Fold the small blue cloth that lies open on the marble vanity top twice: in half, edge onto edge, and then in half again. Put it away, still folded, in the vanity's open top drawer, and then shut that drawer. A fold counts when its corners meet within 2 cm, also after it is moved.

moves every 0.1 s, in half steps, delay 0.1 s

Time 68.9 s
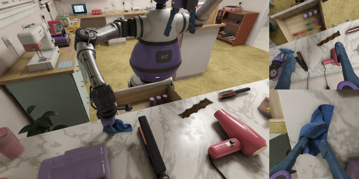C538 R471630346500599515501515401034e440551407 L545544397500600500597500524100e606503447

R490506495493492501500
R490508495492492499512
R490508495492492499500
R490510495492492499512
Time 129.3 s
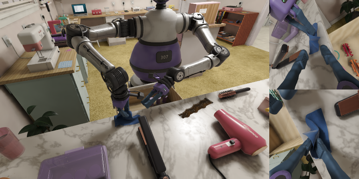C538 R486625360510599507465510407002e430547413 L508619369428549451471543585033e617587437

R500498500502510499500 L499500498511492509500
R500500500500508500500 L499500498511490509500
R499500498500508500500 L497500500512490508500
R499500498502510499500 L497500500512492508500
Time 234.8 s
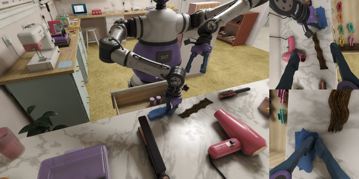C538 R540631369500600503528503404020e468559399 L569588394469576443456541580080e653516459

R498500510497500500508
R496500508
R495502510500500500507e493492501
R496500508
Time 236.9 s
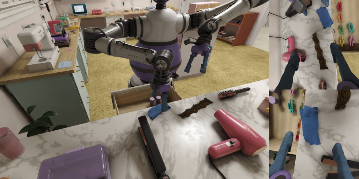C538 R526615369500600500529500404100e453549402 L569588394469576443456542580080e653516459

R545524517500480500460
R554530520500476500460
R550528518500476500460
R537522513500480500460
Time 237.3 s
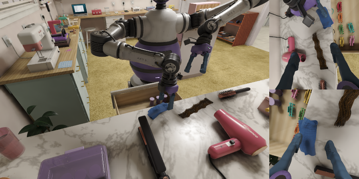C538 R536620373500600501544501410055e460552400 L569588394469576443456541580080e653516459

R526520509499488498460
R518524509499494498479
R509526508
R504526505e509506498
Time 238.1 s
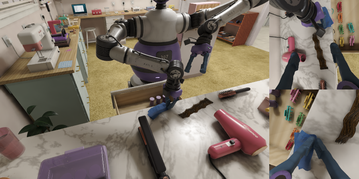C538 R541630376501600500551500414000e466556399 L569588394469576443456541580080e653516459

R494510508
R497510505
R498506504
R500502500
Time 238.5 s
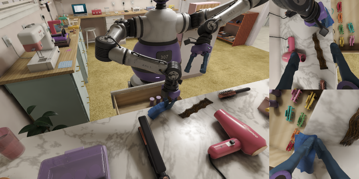C538 R540631378501600500551500414000e465557399 L569588394469576443456541580080e653516459

R501502492500506500500
R503502485500512500500
R504502481500514500500
R503502479500514500500
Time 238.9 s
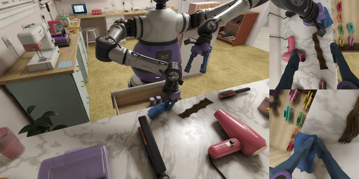C538 R540631376501600500546500411000e465558399 L569588394469576443456542580080e653516459

R503502479500514500500
R503502479500514500500
R505502478500514500500
R503500479500512500500
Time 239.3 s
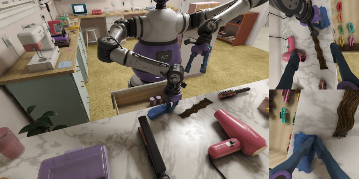C538 R541631371501600500536500407000e467558399 L569588394469576443456542580080e653516459

R502486487500508500500
R499472496500504500514
R486464499496502498500
R473466499492500499540e461470507
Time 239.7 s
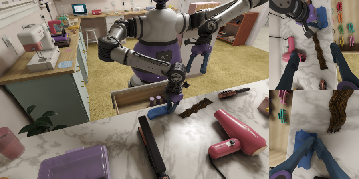C538 R541628369501600500531500405000e468557399 L569588394469576443456541580080e653516459

R452468499486502496540
R438470498482504494540
R433474499482504494534
R441476498485502494532
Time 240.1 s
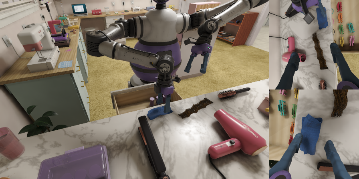C538 R529621369504599488529488405071e455552401 L569588394469576443456541580080e653516459

R455482499489502496500
R470488499493502498500
R486494499
R496498498498500501500
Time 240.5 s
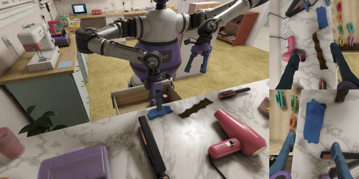C538 R521617368507598481527480406090e443550406 L569588394469576443456541580080e653516459

R500500500
hold
R500502500500500500496
R497506503495496497500
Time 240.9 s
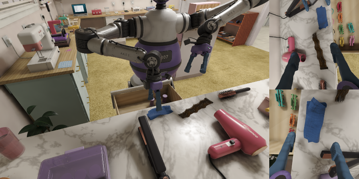C538 R520617368506598480528479406090e442550406 L569588394469576443456541580080e653516459

R492512506488494495492
R488518510481492493500e463504518
R486522512475488489493e457508523
R485524510474486488500
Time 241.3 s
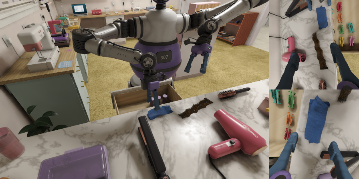C538 R518621370514594467532465412073e435552410 L569588394469576443456541580080e653516459

R483526511474486488493
R483526514471486488500
R486522514471486488495
R491518511475488489500
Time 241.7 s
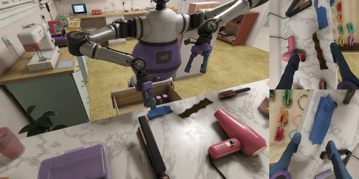C538 R515626373525585453536447424062e427556415 L569588394469576443456542580080e653516459

R494514505481490493500
R494518505488494495500
R494524505495498497500
R495528504496500498500
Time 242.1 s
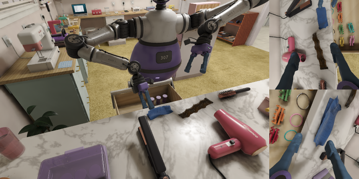C538 R514630374532577444538436433061e421561420 L569588394469576443456541580080e653516459

R498530501496500498500
R500530503
R500526503499502498500
R498516510499506498500
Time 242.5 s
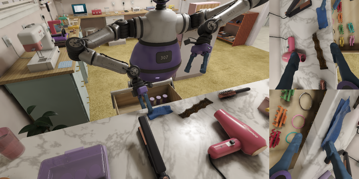C538 R513636375533575443537434435061e421565420 L569588394469576443456541580080e653516459

R496506517499512498500
R492504522500516500500
R492502525501518502500e510506494
R494502526501518502500
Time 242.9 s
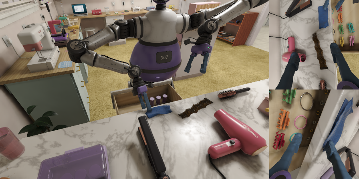C538 R512637378528574439530433432061e422568420 L569588394469576443456542580080e653516459

R495502525501516502500
R497502515500510500500
hold
hold
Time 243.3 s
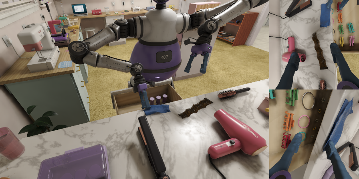C538 R511637383522574436523432430061e423569419 L569588394469576443456541580080e653516459

L496502495503496503497
L491506492505490509492
L485508489509486516500
L483508486511482519490
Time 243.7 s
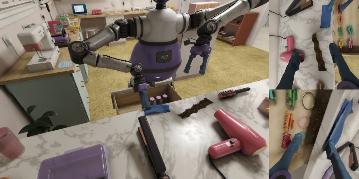C538 R511637383522574436523433430061e423569419 L568589393469576444450537578072e652517458

L480510483512480521500
L477510482511480522494
L479510484511480522500
L479512484512480524494
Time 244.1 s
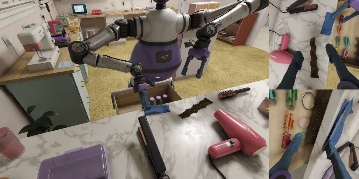C538 R511637383522574436524433430061e423569419 L564591389464576446434521572059e651521454

L476512481512480524500
L475512479511480522494
R499496496 L473514481511480522500
R498490491 L473516481511480522493
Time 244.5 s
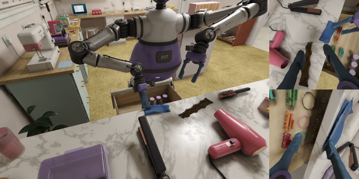C538 R511637383522574436524433430061e423569419 L558594385460574447422502562047e649527449

R498494488 L473516481511480522500
R498504488 L473518481514480522495
R499508493 L475518482515480521500
R499506498 L474518485515482521495
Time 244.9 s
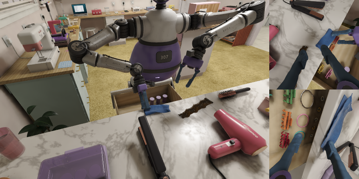C538 R511637380522574437524433430061e423569419 L552597381455573448414482548035e646534445

R498502507 L474518485517482520500
R496502511497500500484 L474520485517482520494
R498494504492500496500 L473522484518484521500
R502484496489500496469 L473522484518484521495
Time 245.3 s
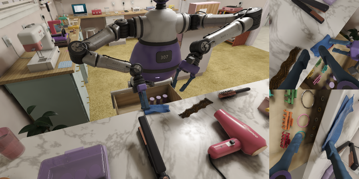C538 R510636381523572434523431432061e422570420 L546602377450572451413461531024e642542440

R504482492488500495500 L470524483517482520500e475528482
R504488492488500495474 L467526483517482520495e472530482
R503492495490500498500 L466528482520482520500e473536484
R503492495494500500491 L468528480520482520495e476534487
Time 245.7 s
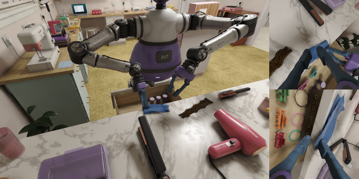C538 R511634380525566429521425437021e422570421 L540607374446571454417446515014e638547437

R502492493 L468526480517482520500
R502494493499500498495 L469524482517482520500
R502494493 L473522484517482520500
R502494493500500500495 L476520487517482520491
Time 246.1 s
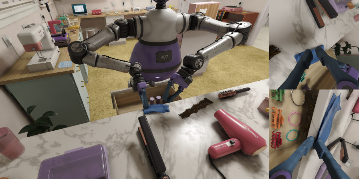C538 R512632378525564428520423439004e422570421 L532614369441568456427432493009e631557434

R502496496 L471522485517484520500
R502498496 L465528480518486519500
R500498497 L455536475517486517500
R499496498 L447540471516488516500
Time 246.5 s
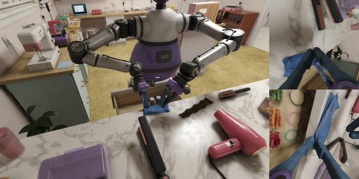C538 R512631378525564428520424439002e422570420 L526619365437566458437426477000e626563433

R499494498 L455534478515490511500
R500494500 L471522485509492508500
R500496500 L486510493
L496504498
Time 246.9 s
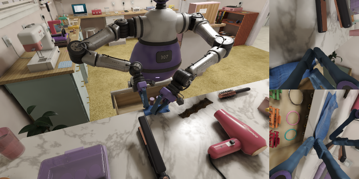C538 R512630378525564428520424439002e422569421 L517625361435564460445423466000e615572431

L499500498500500500500
hold
hold
hold
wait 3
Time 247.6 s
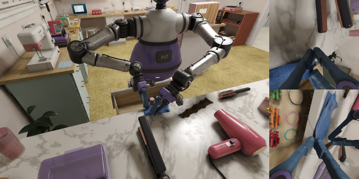C538 R512630377525564428520424439002e422569421 L517625361435564460445423466000e615572431

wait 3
R498494501501500502500 L497508500
R498486501504500502500 L493516498
R498484501 L490520498
R497486500504500502500 L492518496
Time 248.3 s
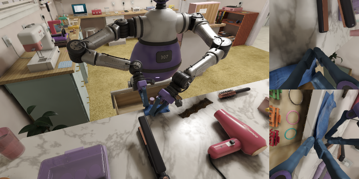C538 R512628378525566429521425438002e422568421 L516627361435564460445423466000e613573432

R495488494 L493510498
R497492490
R497494487 L500500500
R498494486
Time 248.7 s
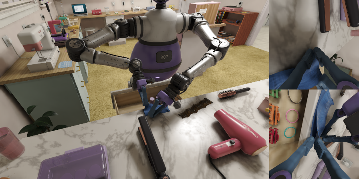C538 R511626376524567430522426437002e421566421 L515629360435564460445423466000e611575432

R496496485
R496500485
R497502484
R498502486
